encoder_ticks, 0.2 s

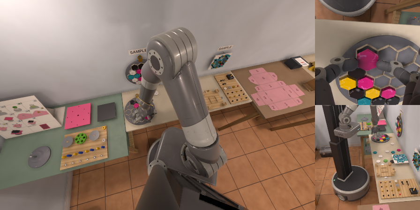R joints -51 39 9 128 -18 15 -54, 252 357 44, -3 4 -100, -55 84 5, 36, tips 0 -31 158, 30 110 167, 0 28 160, -30 111 167. Torso joints 830. Base. Head 19 64. Camera -2 177 878, 41 14 -90, 32 -95 0
1464,2491,2152,3508,1843,2213,1430,36,0,-31,158,30,110,167,0,28,160,-30,111,167,830,0,0,2048,2261,2779

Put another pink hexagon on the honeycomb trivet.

1462,2496,2151,3509,1848,2204,1437,21,0,-30,157,30,110,167,0,25,159,-30,111,167,830,0,0,2048,2260,2778
